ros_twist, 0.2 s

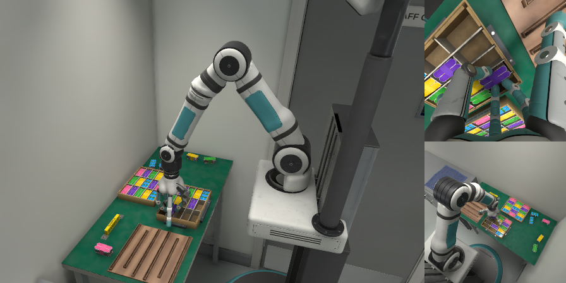R 478 8 40, 0 8 -100, 100 -6 0, 26, tips 0 -23 147, 109 -36 132, 13 16 147, -11 15 146, -108 -35 134. Base. Camera 144 918 917, 17 -84 -51, -97 -22 4

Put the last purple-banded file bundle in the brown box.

twist: {linear: {x: 0.000, y: 0.000, z: 0.000}, angular: {x: 0.00, y: 0.00, z: 0.00}}
gripper: {position: 0.024}
thumb: {thumb_x: 0.000, thumb_y: 0.000, thumb_z: 0.000}
index: {index_x: 0.000, index_y: 0.000, index_z: 0.000}
middle: {middle_x: 0.000, middle_y: 0.000, middle_z: 0.000}
ring: {ring_x: 0.000, ring_y: 0.000, ring_z: 0.000}
little: {little_x: 0.004, little_y: -0.002, little_z: 0.006}
cmd_vel: {linear: {x: 0.000, y: 0.000}, angular: {z: 0.00}}
